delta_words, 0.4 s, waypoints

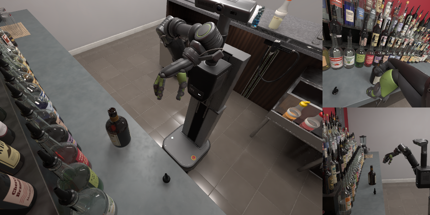R 37 374 359, -5 88 -47, -100 -8 -4, 48, tips 16 17 114, 25 82 114, 6 81 114, -11 82 111, -28 82 97. Camera 650, 3 77 63, 100 -3 0

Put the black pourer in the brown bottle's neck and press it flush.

R left 2 down 73 near 75 tipaway 4 ccw 13 tipleft 3 close 9t500508499i500495500m500497500r500499500l500499500
